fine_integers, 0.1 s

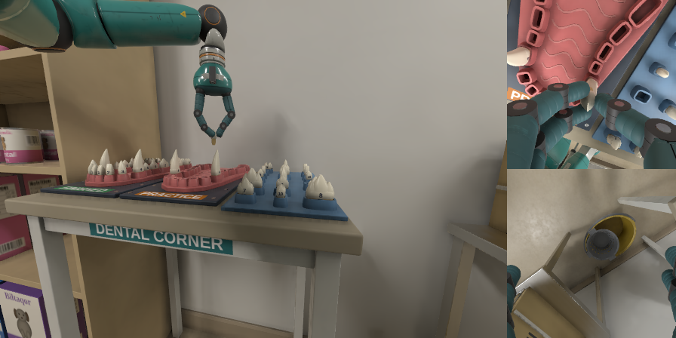R 433 -72 196, 0 0 -100, 0 100 0, 126, tips 0 -75 146, 12 74 147, -12 74 147. L 390 442 122, 0 0 -100, 84 -54 0, 2, tips 0 11 146, 12 -10 147, -12 -7 147. Base. Head 46 8. Camera 159 66 89, 69 71 -14, 72 -70 0
43345,-7175,19602,7,-31414,-13,12610,0,-7489,14558,1151,7363,14674,-1151,7363,14674,39018,44229,12218,27592,15008,43,179,0,1061,14609,1151,-976,14673,-1152,-681,14698,0,0,0,7996,1446

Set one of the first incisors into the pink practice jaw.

43343,-7165,19623,5,-31420,-4,12610,0,-7487,14559,1151,7360,14675,-1152,7360,14675,35123,44238,11318,23764,20508,-85,0,0,606,14439,1152,-629,14530,-1152,-361,14566,-1,7,0,7993,1447
